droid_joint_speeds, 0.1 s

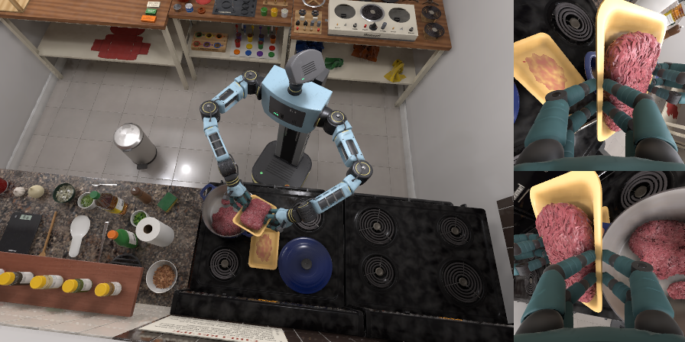R joints 94 19 -89 73 -85 49 -46, 627 57 214, 38 57 -72, 27 -82 -50, 2, tips 19 -10 129, 19 8 130, -19 8 130, -19 -10 130. L joints 95 53 -90 81 -65 56 -77, 626 194 215, 39 -57 -72, -27 -82 51, 2, tips 19 10 130, 19 -8 130, -19 -8 130, -19 10 130. Torso joints 766. Base. Camera 863 281 1490, -31 -19 -93, -51 86 -1

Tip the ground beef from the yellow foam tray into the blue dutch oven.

[0.00, -0.01, 0.00, 0.00, -0.01, 0.00, 0.01, 1.00, 0.000, 0.000, 0.000, 0.000, 0.000, 0.000, 0.000, 0.000, 0.000, 0.000, 0.000, 0.000, 0.00, 0.01, 0.00, 0.00, 0.01, 0.00, -0.01, 1.00, 0.000, 0.000, 0.000, 0.000, 0.000, 0.000, 0.000, 0.000, 0.000, 0.000, 0.000, 0.000, 0.000, 0.026, -0.034, -0.05]
